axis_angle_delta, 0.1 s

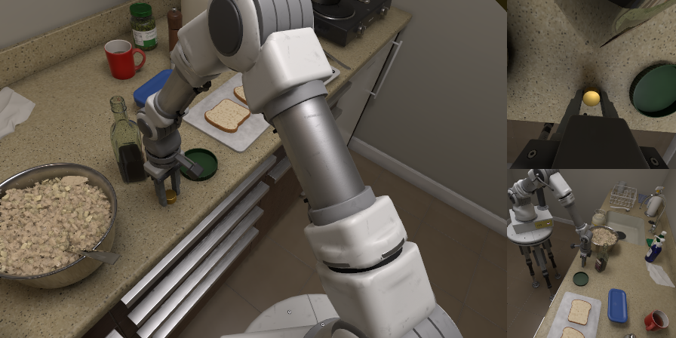R 453 255 15, 0 0 -100, 71 -70 0, 32. Camera -38 195 709, 62 -17 -77, -13 -99 11

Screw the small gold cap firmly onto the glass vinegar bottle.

position: 0.0 0.0 1.6; rotation: 0.00 0.00 1.00 1.2; gripper: 0.0
